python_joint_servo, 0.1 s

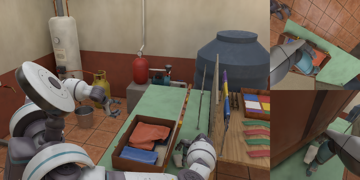R joints 92 25 -86 62 114 -53 -36, 825 -5 71, -24 15 -96, 46 89 3, 119, tips 22 -14 151, 30 128 154, 6 130 155. L joints 116 84 -97 137 56 -75 -110, 598 410 323, 93 20 -30, 30 6 95, 36, tips 21 -30 153, 29 -86 154, 6 -86 155. Torso joints 499. Base. Camera -22 -799 1114, 48 76 -44, 84 -54 -2
right.servo_j([1.610, 0.444, -1.508, 1.081, 1.986, -0.920, -0.627])
right.gripper.move(0.119)
right.move_thumb(0.022, -0.014, 0.151)
right.move_index(0.030, 0.128, 0.154)
right.move_middle(0.006, 0.130, 0.155)
left.servo_j([2.031, 1.465, -1.694, 2.397, 0.986, -1.311, -1.912])
left.gripper.move(0.036)
left.move_thumb(0.021, -0.030, 0.153)
left.move_index(0.029, -0.086, 0.154)
left.move_middle(0.006, -0.086, 0.155)
torso.move(0.499)
base.move(0.000, 0.000, 0.000)

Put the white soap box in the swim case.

right.servo_j([1.592, 0.425, -1.507, 1.060, 1.971, -0.907, -0.637])
right.move_thumb(0.022, -0.014, 0.153)
right.move_index(0.030, 0.129, 0.154)
left.move_thumb(0.022, -0.030, 0.153)
